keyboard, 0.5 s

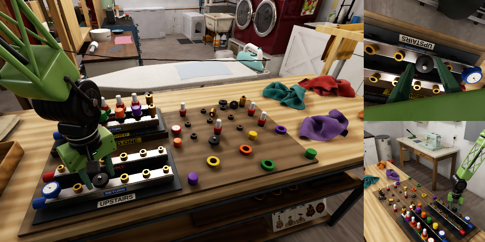R -219 426 322, 0 100 -1, -70 -1 -71, 50. Base. Camera 1367, 0 59 81, 100 0 0

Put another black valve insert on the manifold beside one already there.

> d79 r25 w49 q4 z4
